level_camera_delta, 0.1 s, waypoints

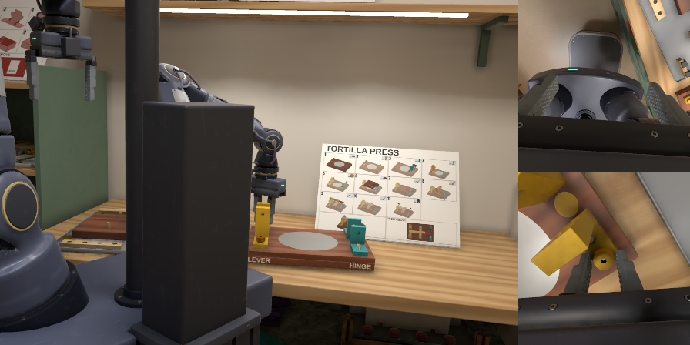R 30 367 1321, -1 100 -1, -82 -1 57, 30. L -404 32 1007, 0 100 0, 64 0 77, 110. Base. Camera 436, 1 17 98, 100 -4 0

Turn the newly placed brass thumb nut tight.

R501500499502402501500 L500500500500500500500 B500500500
